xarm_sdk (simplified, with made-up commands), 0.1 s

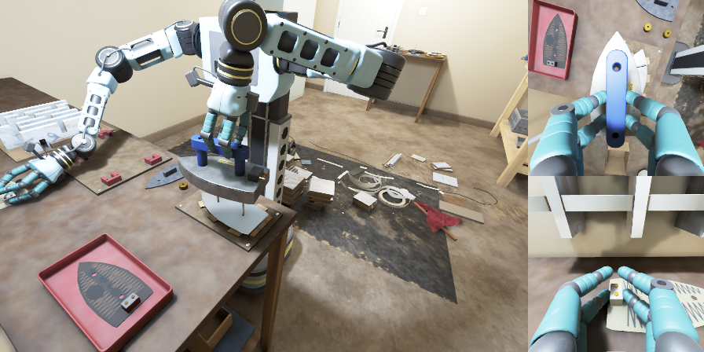R 726 -298 25, 97 -4 -26, -4 -100 0, 6, tips 19 -11 131, 19 10 131, -19 16 132, -19 -15 132. L 479 253 242, 4 -17 -99, -98 -20 0, 18, tips 19 18 130, 19 -17 130, -19 -17 130, -19 17 130. Base. Camera 839 556 491, -72 -41 -57, -53 85 5
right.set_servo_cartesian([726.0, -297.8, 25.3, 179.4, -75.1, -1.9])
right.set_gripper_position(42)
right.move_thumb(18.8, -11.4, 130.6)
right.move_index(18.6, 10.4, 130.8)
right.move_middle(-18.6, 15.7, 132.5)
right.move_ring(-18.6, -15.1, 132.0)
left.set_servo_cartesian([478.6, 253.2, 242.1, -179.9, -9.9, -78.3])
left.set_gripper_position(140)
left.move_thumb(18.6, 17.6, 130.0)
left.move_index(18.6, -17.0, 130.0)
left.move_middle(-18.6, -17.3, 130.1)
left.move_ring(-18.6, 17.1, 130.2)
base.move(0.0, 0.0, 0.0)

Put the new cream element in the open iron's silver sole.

right.set_servo_cartesian([712.4, -296.9, 53.8, 173.5, -74.9, 3.8])
right.set_gripper_position(65)
right.move_thumb(18.8, -12.1, 130.8)
right.move_index(18.6, 11.7, 131.1)
right.move_middle(-18.6, 9.4, 130.6)
right.move_ring(-18.6, -9.6, 131.0)
left.set_servo_cartesian([478.2, 253.1, 243.1, -179.9, -9.9, -78.4])
left.set_gripper_position(26)
left.move_thumb(18.6, -15.7, 111.7)
left.move_index(18.6, 31.5, 83.3)
left.move_middle(-18.6, 31.4, 81.3)
left.move_ring(-18.6, -31.9, 85.2)
base.move(0.1, 0.0, 0.0)
